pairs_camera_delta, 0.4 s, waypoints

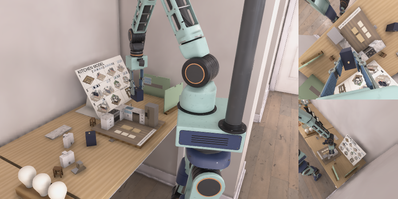R -65 -52 1246, -2 91 42, -82 23 -53, 39. Base. Camera 662, 1 -91 -41

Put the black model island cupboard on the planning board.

position x=-47 y=+83 z=-53 rotation rx=-0.2 ry=-20.2 rz=-8.9 grip=-6
